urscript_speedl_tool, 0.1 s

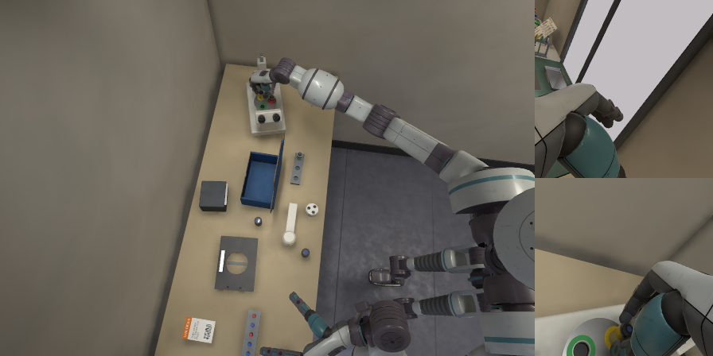R -56 1412 1022, -1 100 0, -81 -1 59, 14, tips 21 34 153, 24 80 155, 9 55 88. L 19 940 -4, -77 47 44, 49 -1 87, 119, tips 21 14 152, 30 -130 154, 6 -130 154. Base. Camera 1518, -2 92 38, 100 2 0

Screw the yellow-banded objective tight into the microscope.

speedl(in_tool([0.000, 0.000, 0.000, 0.00, 0.00, 0.00]), a=5) # right
rq_move(237) # right
set_thumb([-0.057, 0.030, 0.001]) # right
set_index([0.057, -0.031, 0.000]) # right
set_middle([0.000, 0.000, 0.000]) # right
speedl(in_tool([0.000, 0.000, 0.000, 0.00, 0.00, 0.00]), a=5) # left
rq_move(0) # left
set_thumb([0.000, 0.000, 0.000]) # left
set_index([0.000, 0.000, 0.000]) # left
set_middle([0.000, 0.000, 0.000]) # left
set_base([0.000, 0.000, 0.00])
